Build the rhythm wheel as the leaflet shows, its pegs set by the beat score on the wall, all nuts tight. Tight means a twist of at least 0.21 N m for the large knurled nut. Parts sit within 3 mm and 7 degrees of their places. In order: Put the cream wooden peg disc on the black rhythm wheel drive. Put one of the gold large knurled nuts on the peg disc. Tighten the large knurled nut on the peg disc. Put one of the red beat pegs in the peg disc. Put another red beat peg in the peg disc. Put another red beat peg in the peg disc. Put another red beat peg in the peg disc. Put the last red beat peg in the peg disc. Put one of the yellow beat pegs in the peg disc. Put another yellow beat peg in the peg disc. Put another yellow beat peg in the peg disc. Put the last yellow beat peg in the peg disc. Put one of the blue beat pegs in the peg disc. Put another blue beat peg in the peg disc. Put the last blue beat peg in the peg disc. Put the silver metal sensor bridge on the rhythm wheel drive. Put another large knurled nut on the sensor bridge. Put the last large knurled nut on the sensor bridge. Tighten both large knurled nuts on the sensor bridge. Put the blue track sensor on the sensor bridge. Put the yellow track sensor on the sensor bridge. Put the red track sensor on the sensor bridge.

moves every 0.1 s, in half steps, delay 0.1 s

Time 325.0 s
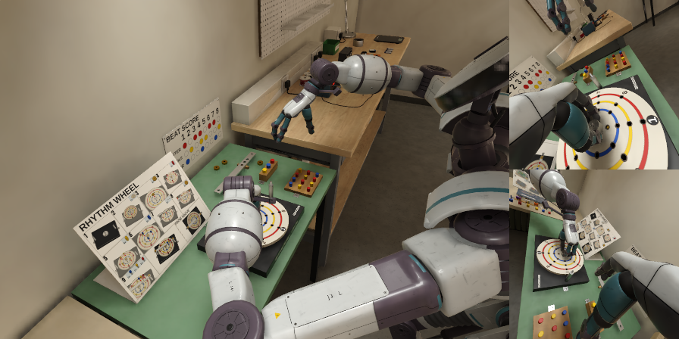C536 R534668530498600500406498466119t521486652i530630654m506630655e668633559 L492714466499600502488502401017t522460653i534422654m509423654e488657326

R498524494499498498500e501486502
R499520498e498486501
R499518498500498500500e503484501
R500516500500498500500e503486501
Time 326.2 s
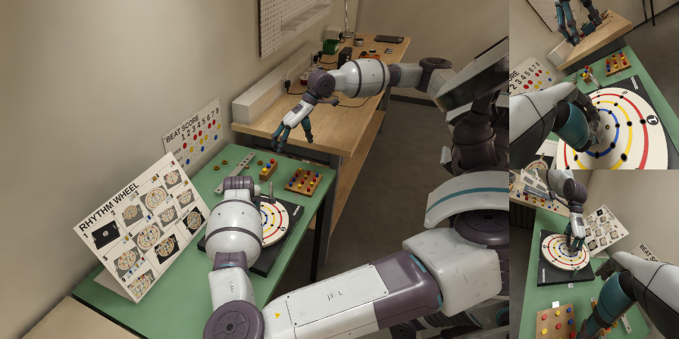C536 R534678529500600500407500463119t521486652i530630654m506630655e668627560 L492714466499600502488502401017t522460653i534422654m509423654e488657326

hold
hold
Ri501500500
Ri502500500m501500500
Ri503500500m503500500
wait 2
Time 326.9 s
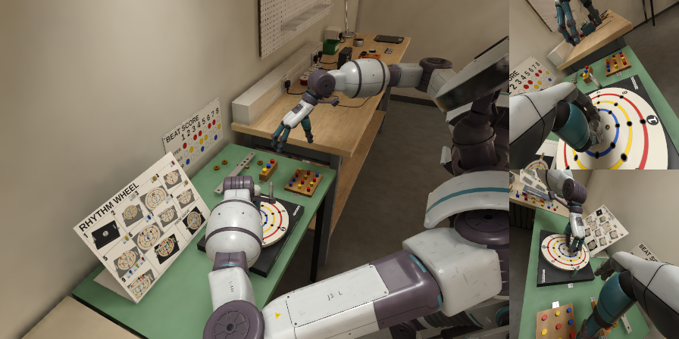C536 R534678529500600500407500463119t521486652i532629654m507630655e668627560 L492714466499600502488502401017t522460653i534422654m509423654e488657326

Ri501500500
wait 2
R495504504t500502501i500495501m500497500 L500500500t501484495i498509497m500509496
R486508508t500506501i500491501m500494500 Lt500497499i500502499m500502499
R474514516t500509501i500489500m500491500 Lt500501500i500499500m500499500
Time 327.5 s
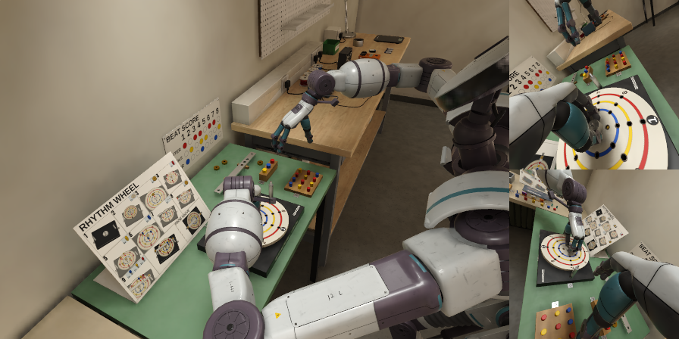C536 R534678529500600500407500463119t521487652i533626654m509629654e668627560 L492714466499600503488502401018t522461653i534422654m509423654e488657326

R459518522500502500500t500511501i500489500m500489500
R444526533500506500500t500511501i500490500m500489500 L499496498t500501500i500499500m500499500
R432532540500512500500i500490500m500489500 L499490498i500499500m500499500
R424538546502514499500i500489500m500489500e434512502 L500480500t500504500i500496500m500496500
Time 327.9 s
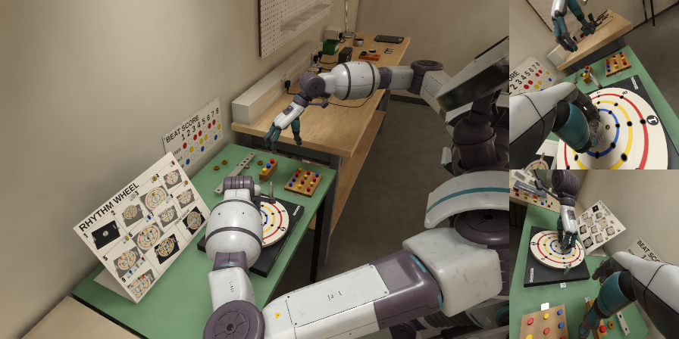C536 R525683535500600499406500466093t522501656i533612655m509616654e661629561 L492714466499600503488502401022t522463653i534419654m509421655e488657326

R417540549503514501500t500501498i500489500m500489500e428512500 L501472497t500508500i499492500m500491499
R413540551503516501500t500505499i500489500m500489500e423512498 L497462482t500510500i499489500m500489499
R411544551501516502500t500508499i500489500m500489500 L488458462i500494500m500493500
R411542551501516502500t500510500i500489500m500489500 L480456439i500499500e504468439
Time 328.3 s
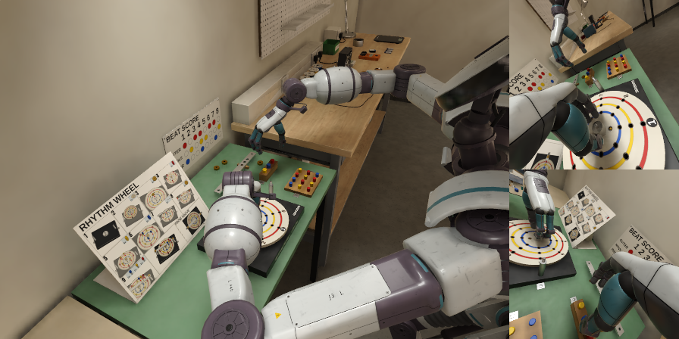C536 R508691545501600499403501476075t522505653i533598655m509602654e646632561 L492707464499600503488502401040t522471653i533410654m509411654e488654325

R413542551503516503500t500511500i500495500m500489500 L476458419499498498500e511464424
R413542551503518503500t500511500i500495500m501495500 L472462405m500501500e520466409
R413544551503518501500t500511500m501495500 L469464398499498498500e527470406
R411546551503516501500t500511500m500497500 L468468394499498498500e532470403
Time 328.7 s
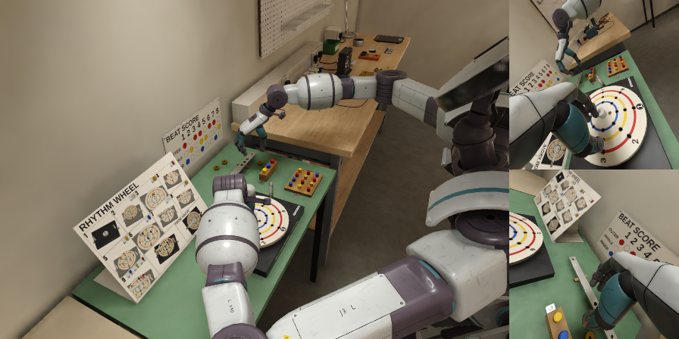C536 R490700555501600499401500487052t522518653i533590655m509591655e629636559 L487699447499600503489503401042t522473653i534411654m509410654e490648310

R413548551503516501500t500502500i500498500 L467470392497496499500e536470406
R416548552503516503500t501511498i500493499m499492498 L467472392e540472411
R417548551503516503500t500501500i501500500m500499500 L467472392497498499500e543470414
R424546546503514503500t500502500i500500499m500499500 L469472392e547468417
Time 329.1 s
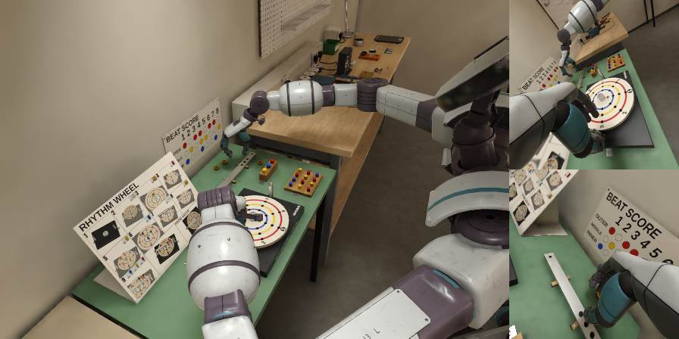C536 R473710566501600499400501498037t522528653i533585654m509585654e611641553 L480693425499600502491502400042t522473653i534411654m509411654e497642291

R432544538503512501500t499499501i500504501m500504501 L468474390497498499500
R447540529i500502500 L466474391
R461534521503504501500m500502500 L469476392497496499500
R480526515 L469476392
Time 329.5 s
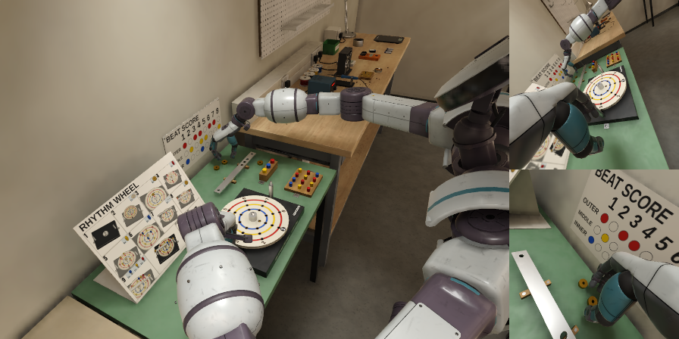C536 R460719573501600498400501504040t521528653i534588655m509588654e594646544 L473687403499600501492501400042t522473653i534411654m509411654e508636274

R492516508 L469478393
R501508502 L471478402497498499500
L474482413
R500502500 L478486429
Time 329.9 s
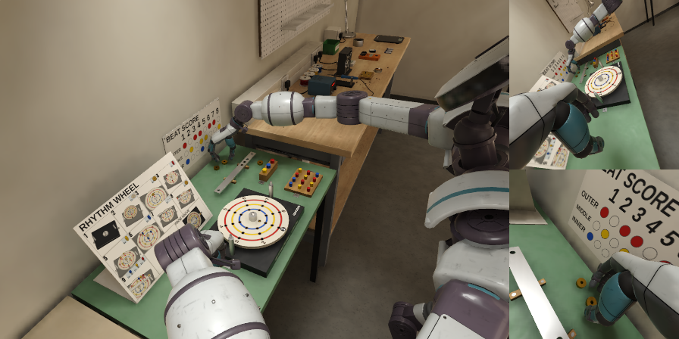C536 R459722574500600499400500505040t521528653i534588654m509588654e590648541 L468683382499600501494501400042t522473653i534411654m509411654e519630261

L483490444
L487492464
L493496479
L498498490
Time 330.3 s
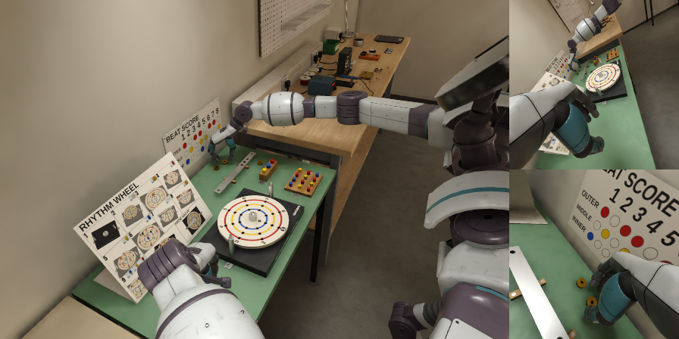C536 R459722574500600500400500505040t521528653i534588654m509588654e590648541 L464680372500600500494500400042t522473653i534411654m509411654e525628255

hold
hold
hold
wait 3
R502508510
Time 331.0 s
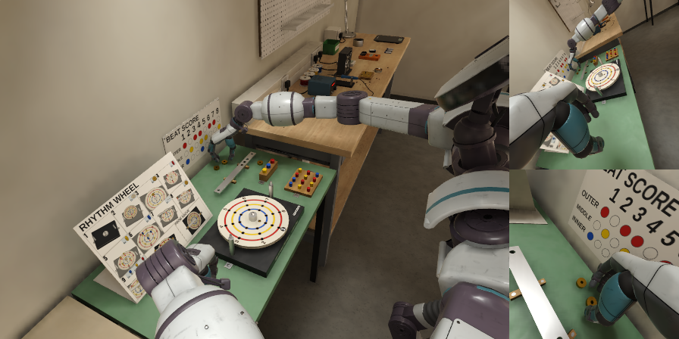C536 R459722574500600500400500505040t521528653i534588654m509588654e590648541 L464680371500600500494500400042t522473653i534411654m509411654e525627255

R505518517
R504528515
R501530508
R501524502
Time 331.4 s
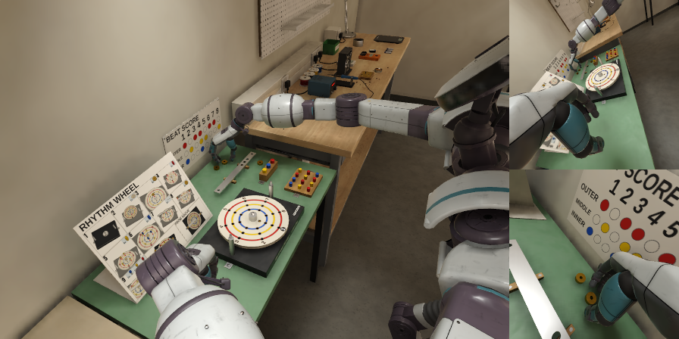C536 R459726577500600500400500505040t521528653i534588654m509588654e589650540 L464680371500600500494500400042t522473653i534411654m509411654e525627255

R500516500
hold
hold
hold
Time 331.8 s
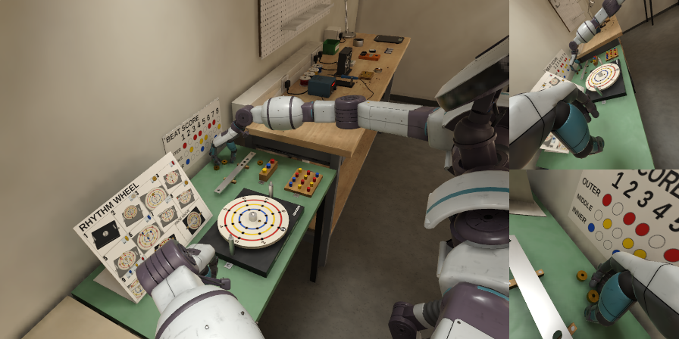C536 R459728577500600500400500505040t521528653i534588654m509588654e588652539 L464680371500600500494500400042t522473653i534411654m509411654e525627255

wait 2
Rt500504499i500498500m500497500
Rt500506500i500496500m500496500
Rm500496500
Ri500496500m500496500
Rt500504500i500496500m500496500
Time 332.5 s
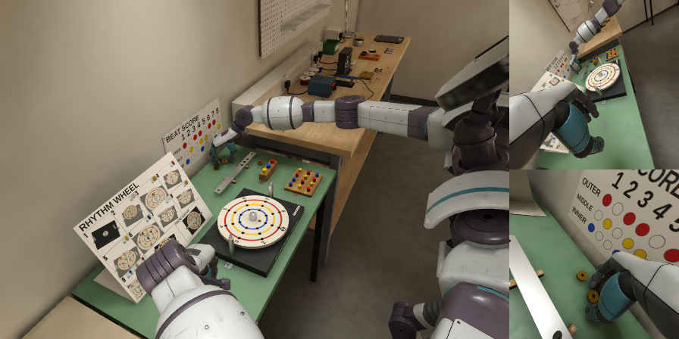C536 R459728577500600500400500505032t521532653i534585654m509584654e588652539 L464680371500600500494500400042t522473653i534411654m509411654e525627255

Rt500505500i500496500m500496500
Ri500496500m500496500
Rt500505499i500496500m500496500
Rt500506499i500496500m500496500
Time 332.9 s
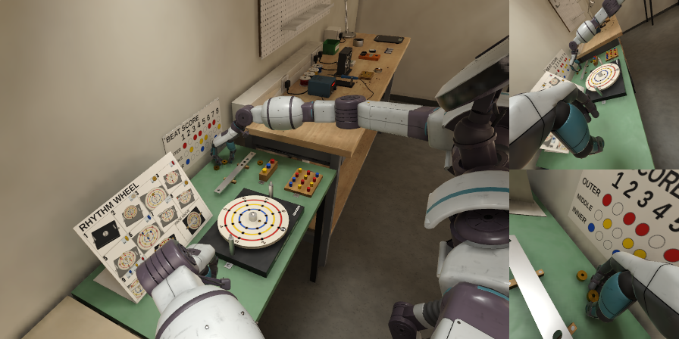C536 R460728577501600500400501505024t521535654i534580654m509580654e588652539 L464680371500600500494500400042t522473653i534411654m509411654e525627255

Ri500496500m500496500
Rt500502500i499500500m500499500
Rt501508498i499497499m500497498
Rt501514496i499495498m500495497
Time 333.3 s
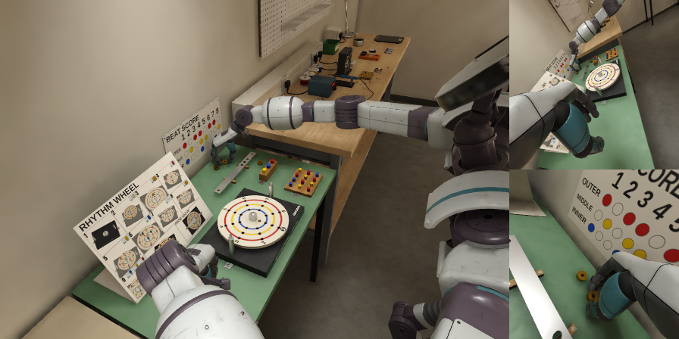C536 R459728577500600500400500505021t521537653i534578655m509577655e588652539 L464680371500600500494500400042t522473653i534411654m509411654e525627255

Rt502516495i499493498m500494497
R500502500t501516496i499492498m500493498
R500498500t501515496
R500490500
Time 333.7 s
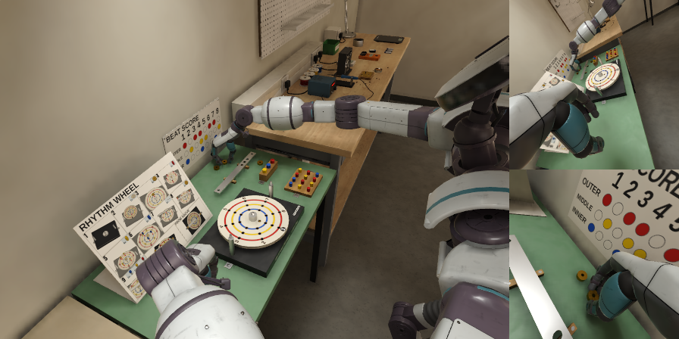C536 R459728577500600500400500505018t522539653i534578654m509577654e588652539 L464680371500600500494500400042t522473653i534411654m509411654e525627255

R500478500
R504468489e516480517
R511464469500496500500e531476526 L500500500
R517466449500490500500e540478528
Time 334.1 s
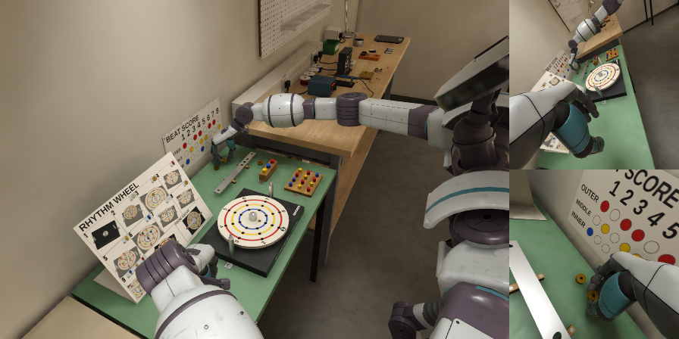C536 R460724576500600500400500505018t521539653i534578654m509577654e590650541 L464680371500600500494500400042t522473653i534411654m509411654e525627255

R520468435500480500500
R524474424500472500500
R526478419497464499500
R525478417497462499500
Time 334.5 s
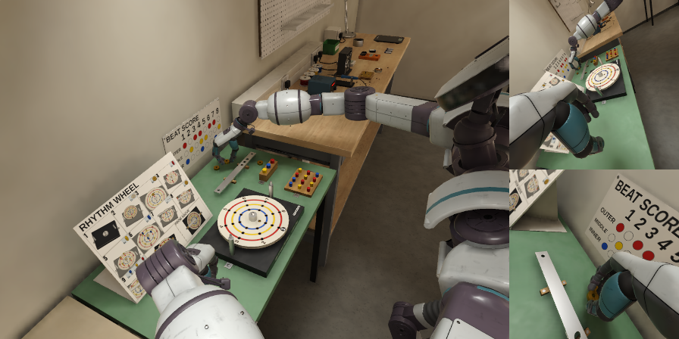C536 R464718562500600501401500490018t521539653i534578654m509577654e598646546 L464680371500600500494500400042t522473653i534411654m509411654e525627255

R524478418497462499500
R525480417497462499500e514496507
R526480419497460499500e511496506
R526480419497460499500e506498504
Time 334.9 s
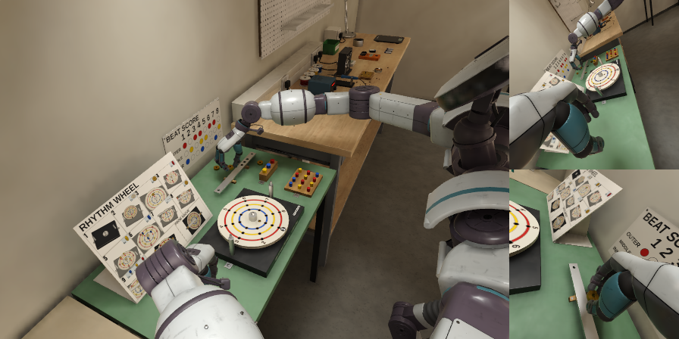C536 R469713545500600501407500464018t521539653i534578654m509577654e603647548 L464680371500600500494500400042t522473653i534411654m509411654e525627255

R525482417497460499500
R524480418497462499500
R524484418497462499500
R526484419499462498500
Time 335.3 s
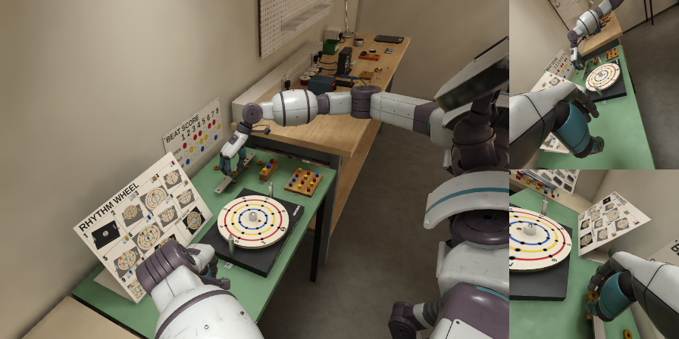C536 R474710528499600501420500440018t521539653i534578654m509577654e604647549 L464680371500600500494500400042t522473653i534411654m509411654e525627255

R525484417499460498500e489498496
R525484417497460499500e484496494 Le500492500
R525484417497462499500
R524484418497462499500
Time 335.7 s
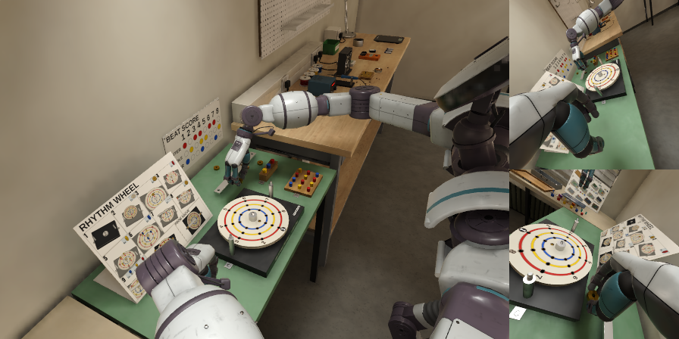C536 R479707512499600501439500421018t521539653i534578654m509577654e603647549 L464680371500600500494500400042t522473653i534411654m509411654e525627255

R525486415499462498500
R524488418499462498500
R525488417499462498500
R525490415499460498500e467500484
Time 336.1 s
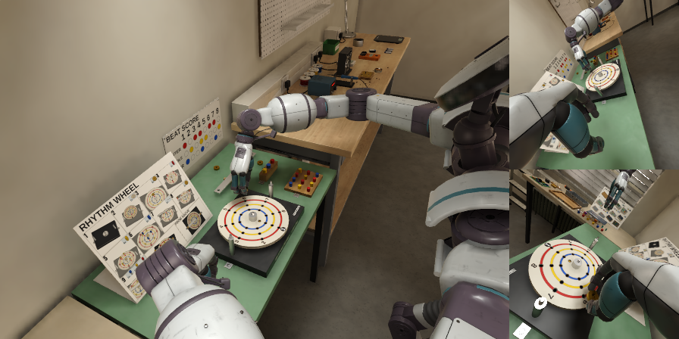C536 R484704495499600501462500408018t521539653i534578654m509577654e599648547 L464680371500600500494500400042t522473653i534411654m509411654e525627255

R525490417499460498500e464498483
R524492418499464498500e466500482
R523494422499472498500e471504482
R522500430499480498500e476506484
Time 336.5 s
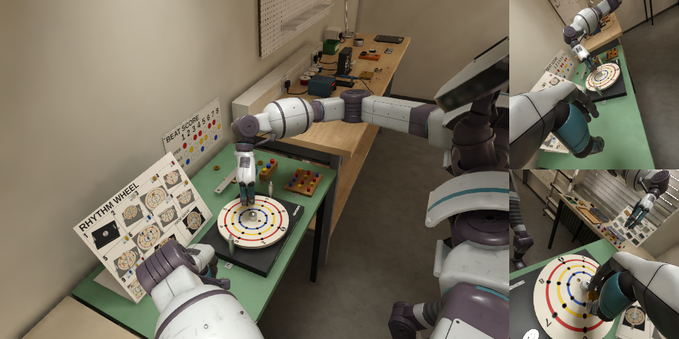C536 R489702478499600501487501401018t521539653i534578654m509577654e593648543 L464680371500600500494500400042t522473653i534411654m509411654e525627255

R517508443499488498500e484508487
R512514462e492510492
R505516482e498508496
R500512496
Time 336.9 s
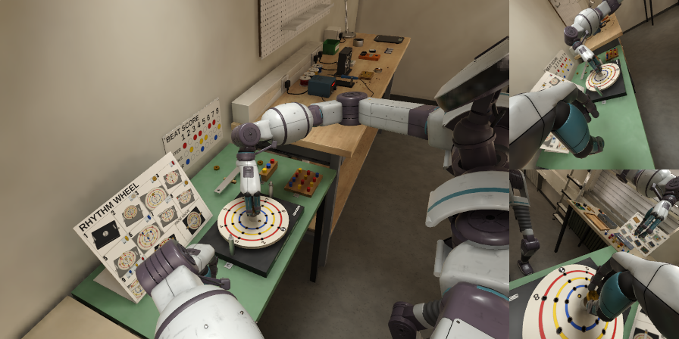C536 R493704468500600501495501400018t521539653i534578654m509577654e589649541 L464680371500600500494500400042t522473653i534411654m509411654e525627255

R498506501
hold
hold
hold
hold
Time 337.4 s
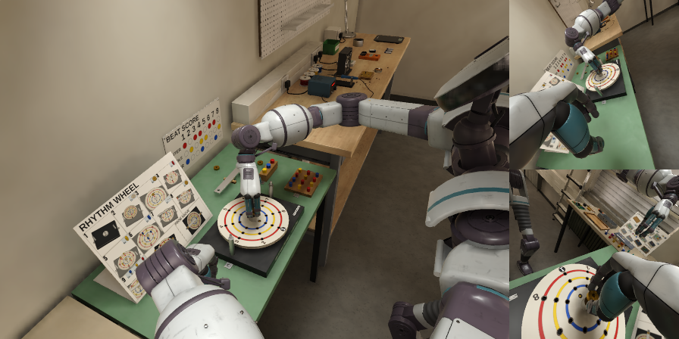C536 R492705468500600500494500400018t521539653i534578654m509577654e589650541 L464680371500600500494500400042t522473653i534411654m509411654e525627255

Rt502514496m499492497
hold
hold
R499500503
R496500506
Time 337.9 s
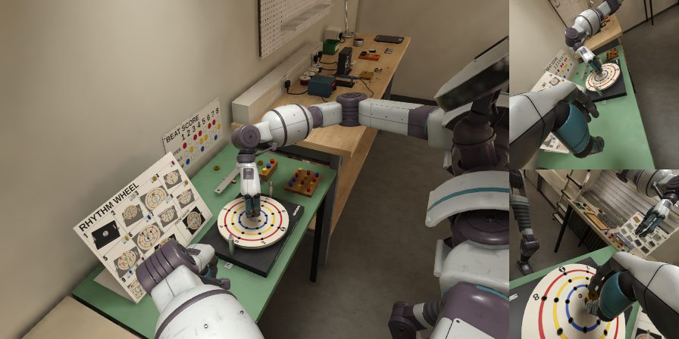C536 R492705468500600500494500400018t522539653i534578654m508576654e589650541 L464680371500600500494500400042t522473653i534411654m509411654e525627255

R494500507
R494498507
hold
hold
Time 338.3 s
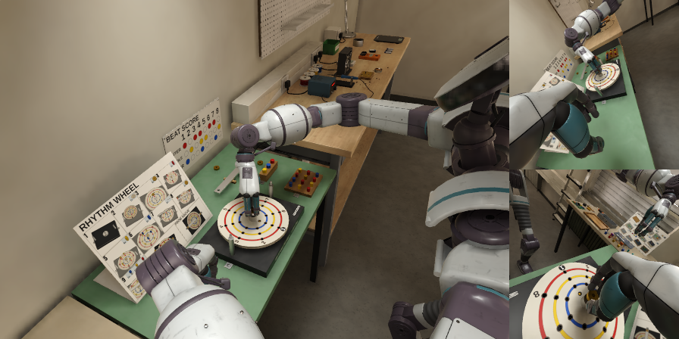C536 R491705469500600500494500400018t522539653i534578654m508576654e589650540 L464680371500600500494500400042t522473653i534411654m509411654e525627255

R500502500
R500504500
R500506500
R500506500
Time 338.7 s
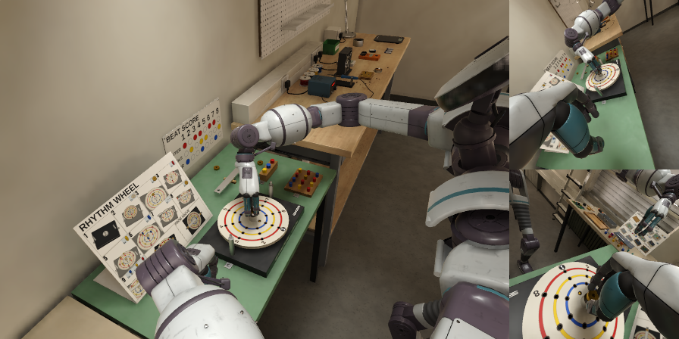C536 R491706469500600500494500400018t522539653i534578654m508576654e589650540 L464680371500600500494500400042t522473653i534411654m509411654e525627255

R500506500
R500508500500506500500
R500506500500538500500
R503502501500572500500e559490536
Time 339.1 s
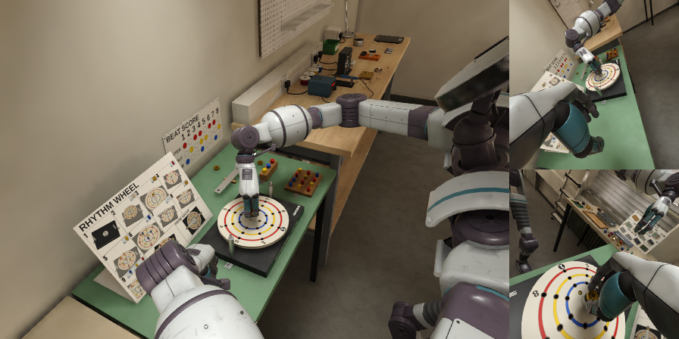C536 R491707469500600500491500400017t521539653i534578654m508576654e589651540 L464680371500600500494500400042t522473653i534411654m509411654e525627255

R503500503501584502500
R503500501499582503500
R503502501499578503500
R502500499499576503500e541518515
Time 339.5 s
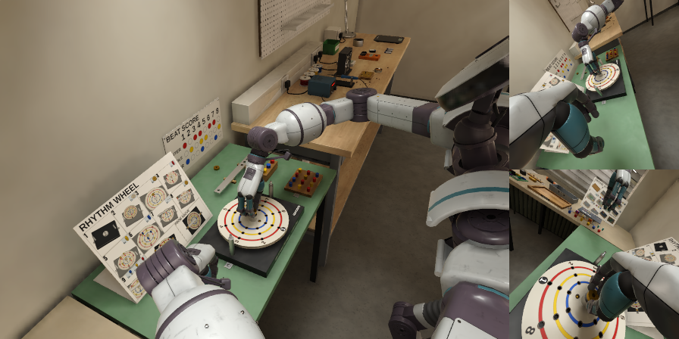C536 R492707469501600500438501421017t521539653i534578655m508575654e600648547 L464680371500600500494500400042t522473653i534411654m509411654e525626255

R502500499501574502500e532542504
R502502499501576502500
R500500500501578502500
R500500500503582501500
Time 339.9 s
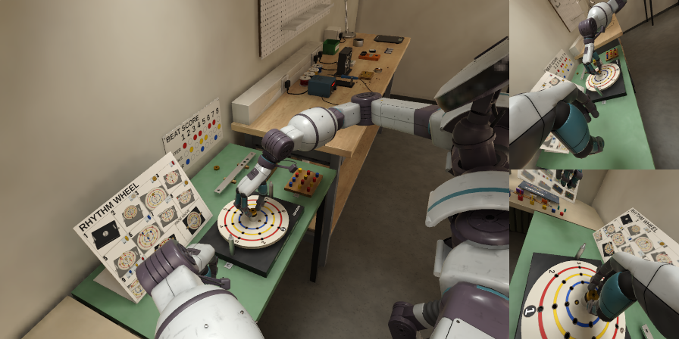C536 R492707469501600499407500463017t521539653i534578655m508575654e606654548 L464680371500600500494500400042t522473653i534411654m509411654e525627255

R500500500503588501500
R500500500503594501500
R500500500503598501500e440536456
R497500499504598500500i498491497m500496498
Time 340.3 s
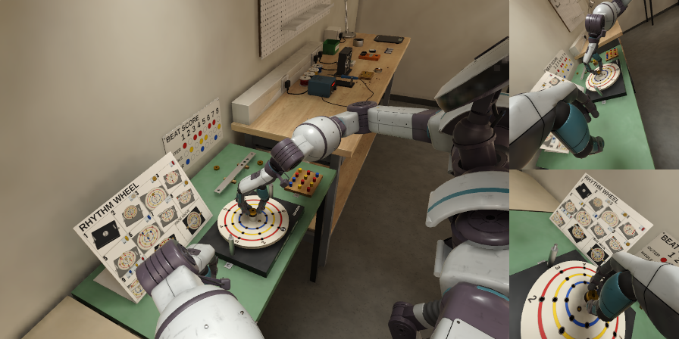C536 R492707469500600498403501524017t521539653i534578655m508575654e603661544 L464680371500600500494500400042t522473653i534411654m509411654e525627255

R497498499504598500500
R498498501504594500500e419532433
R498498501506584498500e420498445
R498498501506576498500e419452463
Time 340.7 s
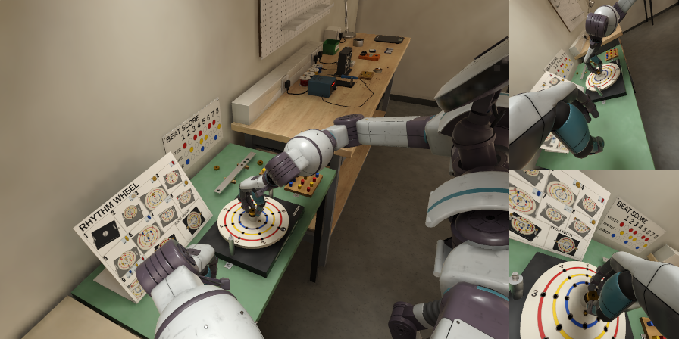C536 R492707468499600498439501579017t521538653i534577654m508574653e589669533 L464680371500600500494500400042t522473653i534411654m509411654e525627255

R498498501504568498500e420400480
R499498503504562498500e422372486
R498498505503558497500e431376482
R498496505503550497500e447408479
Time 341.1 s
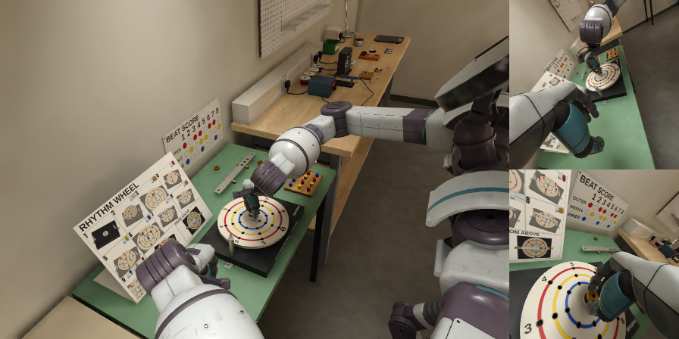C536 R492707468498600499481500598017t520538653i534577654m508575653e573653528 L464680371500600500494500400042t522473653i534411654m509411654e525626255

R500496504501530497500e470448485
hold
hold
hold
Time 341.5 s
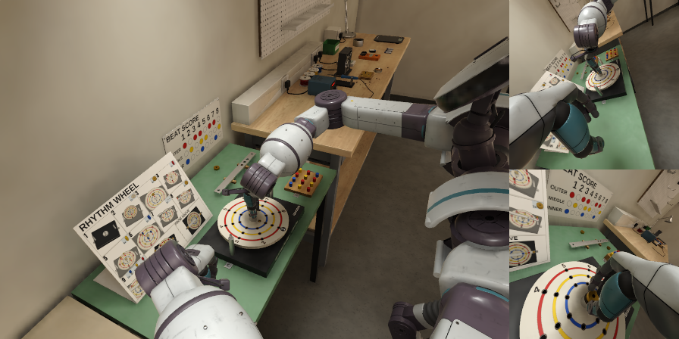C536 R492707468499600499499501600017t520538653i534576654m508575653e566641525 L464681371500600500494500400042t522473653i534411654m509411654e525627255

hold
Rt503514497i499494499m501497499
Rt501506499i500498500m500499500
Rt500499500i500500499m499500500
Ri500501500m499501500
hold
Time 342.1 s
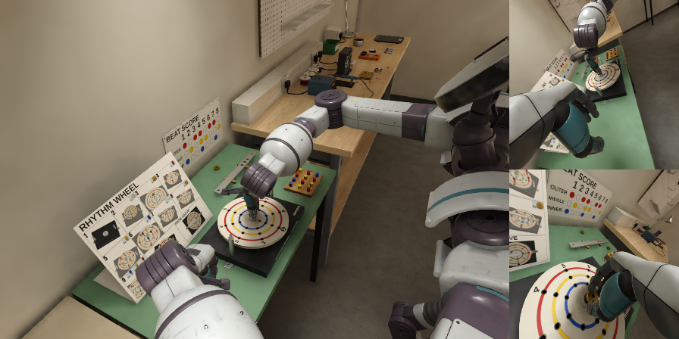C536 R492707468499600500499500600019t520537653i534577654m508575654e566641525 L464680371500600500494500400042t522473653i534411654m509411654e525627255

Rt500501499i500502500m500502500
Rt500500499i500503500m500503500
Rt501496499i500507500m501507500
Rt501494500m501509501
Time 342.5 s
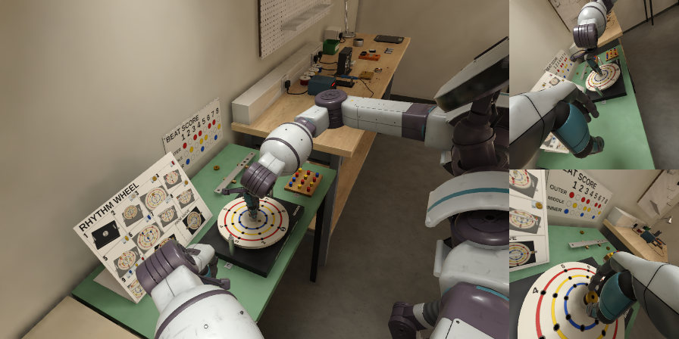C536 R492707468500600500499500600024t520534653i534580654m507577654e566641525 L464680371500600500494500400042t522473653i534411654m509411654e525627255

Rt502494500i500505500
Rt501498500
hold
R500500500500498500500m501501500
R501502502500468500500
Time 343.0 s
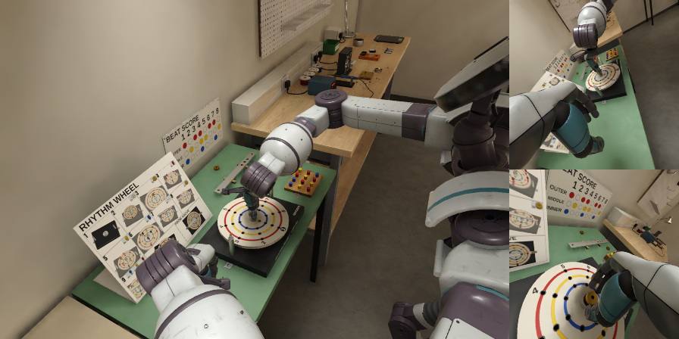C536 R492707468500600500499500600036t521529653i534586654m508585655e566641525 L464680371500600500494500400042t522473653i534411654m509411654e525627255

R501502502500430500500e538462542
R503500503500406500500t500501501
R505498502500398500500e572452567
R505500502497398499500
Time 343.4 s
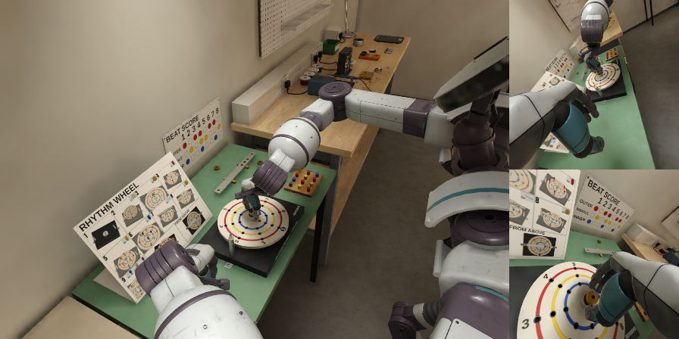C536 R492707468500600501460500592036t522529653i534586654m509586655e573635532 L464680371500600500494500400042t522473653i534411654m509411654e525627255

R503500503497398499500e589466566
R503502503496398500500
R502500504496398502500e589472555
R502500504496404502500
